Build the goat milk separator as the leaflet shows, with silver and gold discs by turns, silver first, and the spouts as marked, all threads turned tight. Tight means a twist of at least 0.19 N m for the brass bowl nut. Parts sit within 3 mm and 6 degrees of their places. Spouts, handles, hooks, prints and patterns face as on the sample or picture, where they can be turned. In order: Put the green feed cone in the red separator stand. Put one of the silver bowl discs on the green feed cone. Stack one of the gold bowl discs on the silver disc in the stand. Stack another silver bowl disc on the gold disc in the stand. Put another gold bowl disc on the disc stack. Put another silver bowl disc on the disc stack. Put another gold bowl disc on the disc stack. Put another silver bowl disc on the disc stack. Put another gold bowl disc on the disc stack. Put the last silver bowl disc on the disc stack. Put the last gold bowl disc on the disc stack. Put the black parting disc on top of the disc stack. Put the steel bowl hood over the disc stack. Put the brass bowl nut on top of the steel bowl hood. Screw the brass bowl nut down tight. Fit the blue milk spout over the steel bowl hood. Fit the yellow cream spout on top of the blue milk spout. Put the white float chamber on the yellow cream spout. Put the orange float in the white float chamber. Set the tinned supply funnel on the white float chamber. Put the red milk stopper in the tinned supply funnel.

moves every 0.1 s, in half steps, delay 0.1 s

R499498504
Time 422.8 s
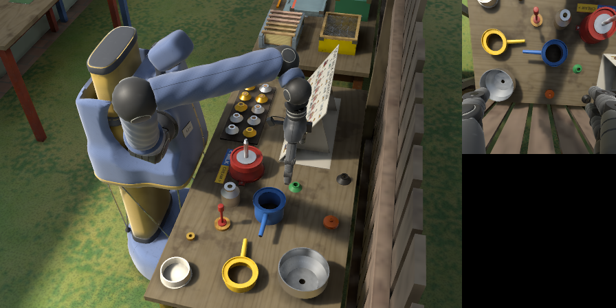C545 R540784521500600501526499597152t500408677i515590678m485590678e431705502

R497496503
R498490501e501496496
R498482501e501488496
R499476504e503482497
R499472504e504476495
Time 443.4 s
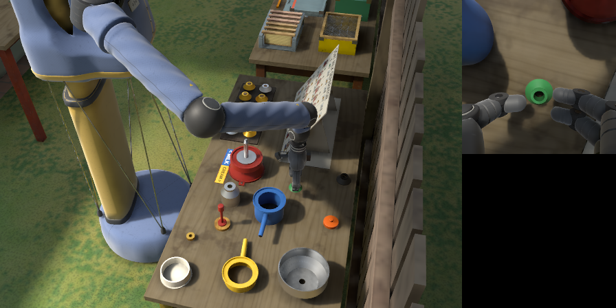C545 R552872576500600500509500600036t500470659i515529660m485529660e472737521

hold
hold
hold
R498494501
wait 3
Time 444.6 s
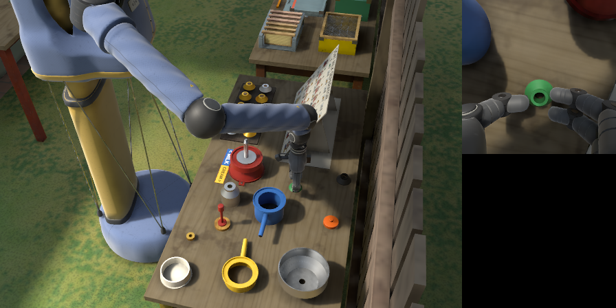C545 R552875576500600500509500600027t500475659i515524660m485524660e472739522

R497512503t500503500i500495500m500495500
Rt500503500i500495500m500495500
R498498501t500500499i500495500m500499500
Ri500499500
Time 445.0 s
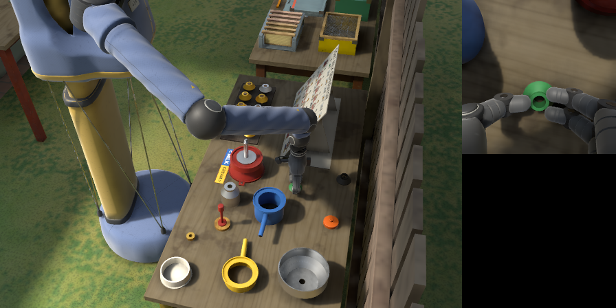C545 R552878576500600500509500600020t500477659i515519660m485519660e473741523

Rt500503498i500498499m500498499
Ri500499499m500498499
R499496502t500504499i500498499m500497499
hold
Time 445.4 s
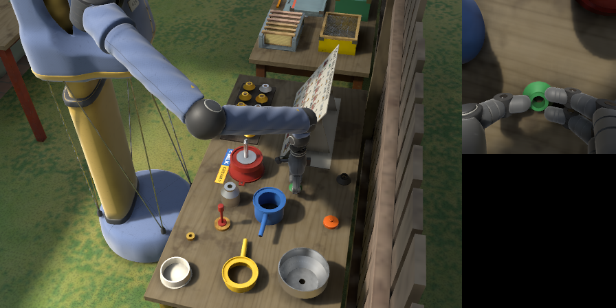C545 R552879576500600500509500600019t500477658i515517660m485519660e473741523

Rm500496499
R498496501
R498486501i500498499
R498472501t500505498i500497499m500495498
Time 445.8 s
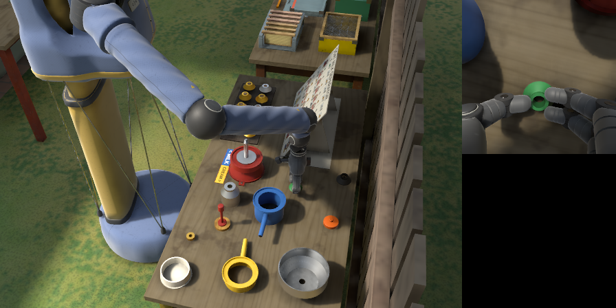C545 R552878576500600500509500600018t500477658i515517660m485519660e473741523

R495448503499500502500
R490430508501500504500t500506498i500496499m500494497
R482414512500500506500
R473406515500500506500t500507497i500495498m500493497
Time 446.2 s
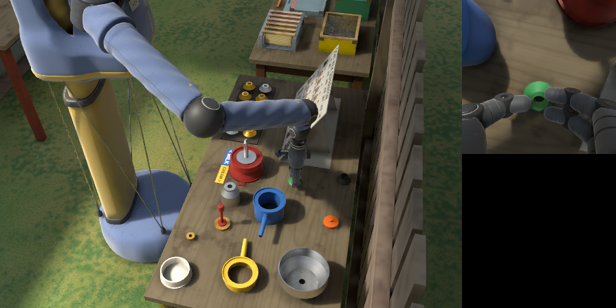C545 R551867577498600500509500600018t500478659i515517660m485519660e472737521

R461404522500500508500e500454485
R451410528500500508500t500508496m500492496e506430487
R439418535500500508500e511414491
R429428539500500508500e508414492
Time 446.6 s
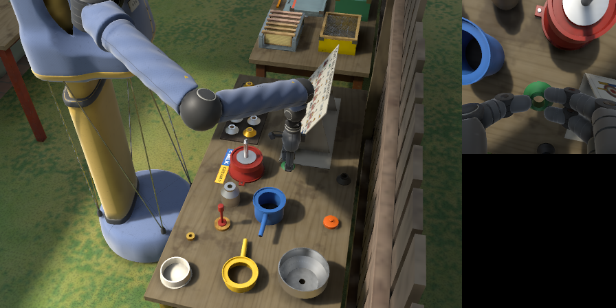C545 R541847582494600500509500600017t500478659i515516660m485519660e471721516

R420440542501500511500t500509495i500494497m500491496e502434492
R415448545501500511500e500440494
R410458548502500509500e504448499
R410462548502500509500e497466495
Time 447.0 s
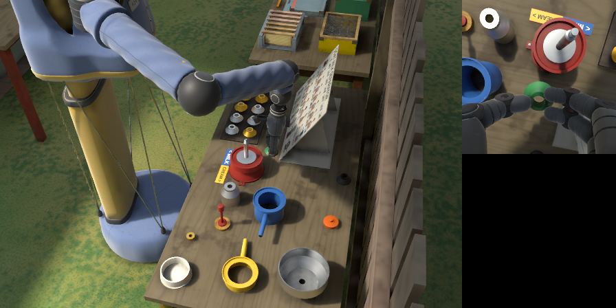C545 R524836591489599501509500600017t500478659i515516660m485519661e471707514

R413470547502500509500e499490498
R422476541500500508500
R437490534500500508500
R453500527e514474510
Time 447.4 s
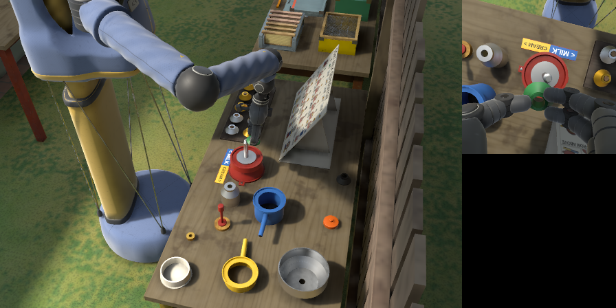C545 R510832598485599501509500600017t500478659i515515660m485519661e470705513

R471506517501500504500e514474510
R485504510i500497499m500490495e505492504
R490504506e499508498
hold
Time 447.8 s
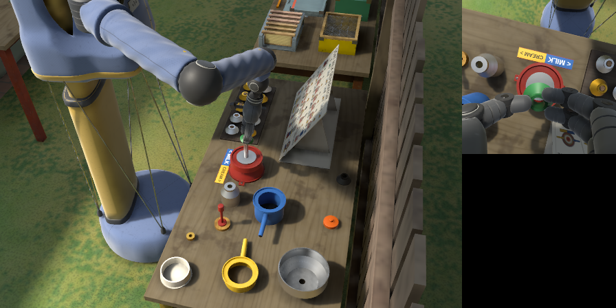C545 R504834601483599501509500600016t500478659i515513659m485519661e473702515

hold
hold
Ri500497498m500489494
hold
hold
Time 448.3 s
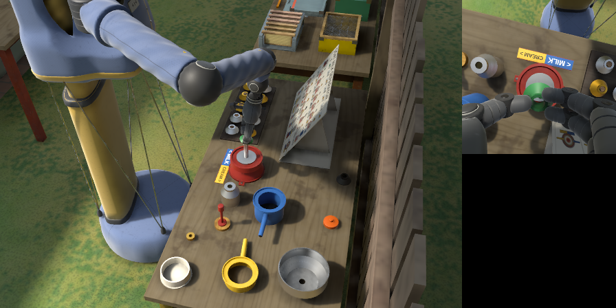C545 R504834601483598501509500600016t500478659i515513659m485519661e473702515

R497498503
hold
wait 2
R496496505
R496498507
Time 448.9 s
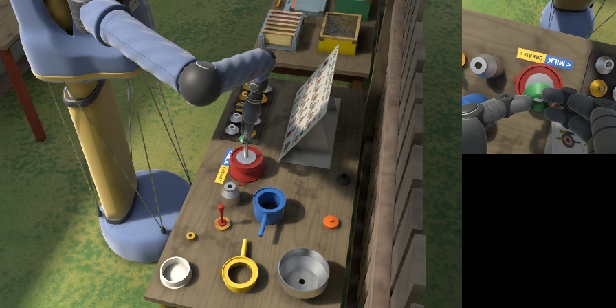C545 R504834602483598501509500600016t500478659i515513658m485519661e473703515

R496506505
R497514503
R499516502i500500501m500489493
R499514502
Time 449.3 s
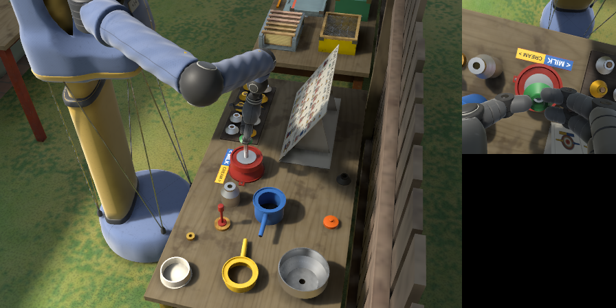C545 R504836602483598501509500600015t500478659i515511657m485519661e473704516

R499510502
R498506501t500508496i500499499
R495502503
R493502502501500498500
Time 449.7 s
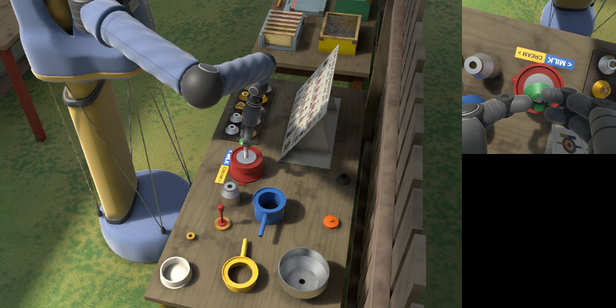C545 R504838602483598501509500600015t500478659i515511658m485520660e473706516

R493504502500500492500
R495506503499500487500
R495502503499500489500
hold
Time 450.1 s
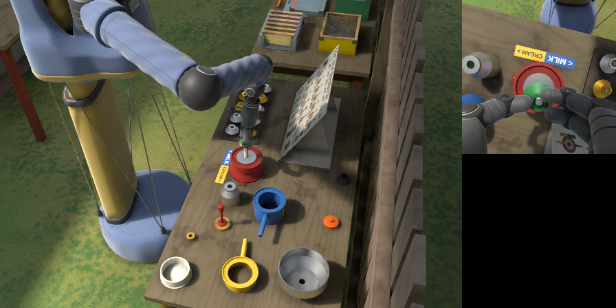C545 R503840602487599501509500600014t500478659i515510657m485520660e472707515

hold
hold
R497504503499500489500
R495516503499500481500
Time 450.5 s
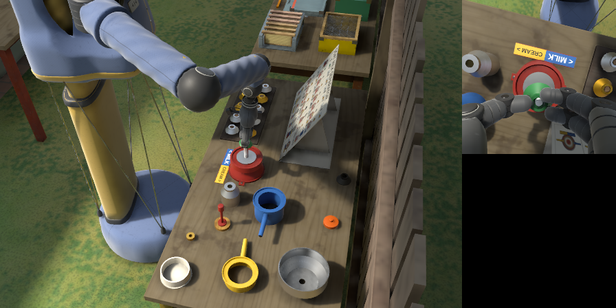C545 R503840602490599501509500600014t500478659i515510657m485520660e471707514

R496536501498500485500e489524493
R498554501498500491500e499530502
R499566502e503536505
R499566502e501540504
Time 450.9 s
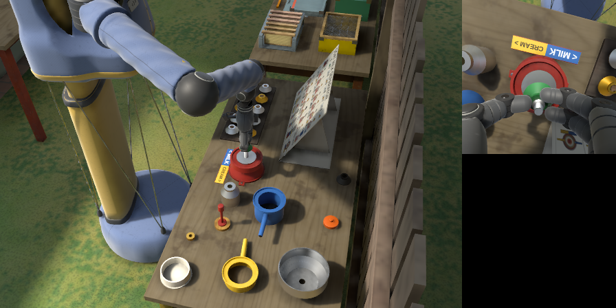C545 R503847602499600500509500600014t500478659i515510657m485520660e470711514

R499548502501500498500
R499530502
R499512502
hold
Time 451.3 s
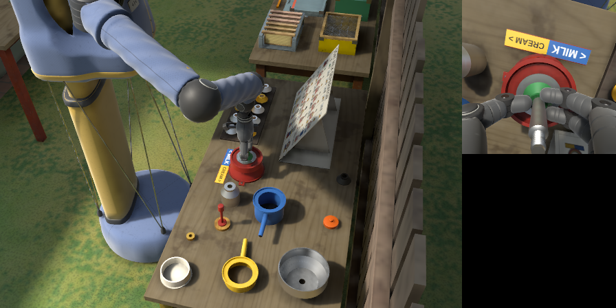C545 R503858602500600500509500600014t500478659i515510657m485520660e471717515

hold
Rt500504498m500494497
R498496501t500500499m500499500
Rt500498500i500502500m500502500
R499492502t500497500i500503500m500503500
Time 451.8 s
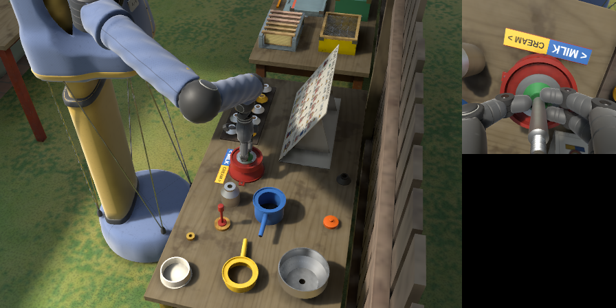C545 R503859602500600500509500600015t500478659i515510657m485520660e471718515

R499482502t500495500i500505500m500505500
R497470503t500495500i500512502m500505500
R497458503t500497500i500511502m500503500
R498454501i500509502
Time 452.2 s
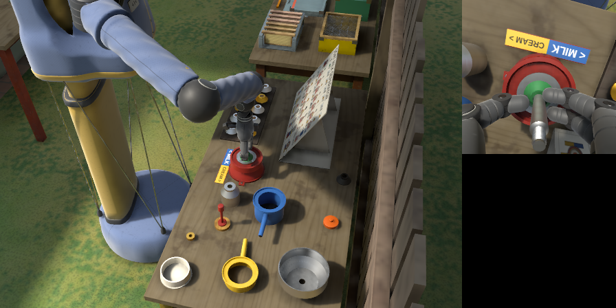C545 R503856602500600500509500600024t500474659i515516658m485524660e470716514

R499468502
Ri500503501
hold
Rt500501500
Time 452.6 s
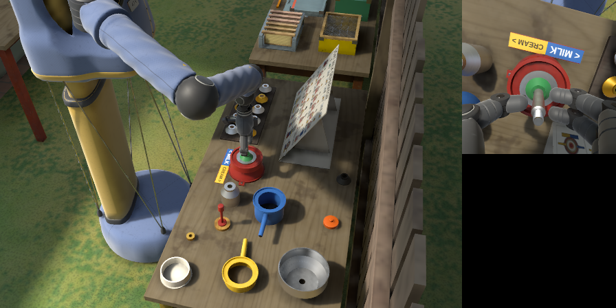C545 R503850602500600500509500600030t500472659i515525660m485525660e470713513

R498498501i500501501
Rt500493507i500508507m500508506
Rt500475517i500528518m500528517
Rt500450519i500550519m500551519
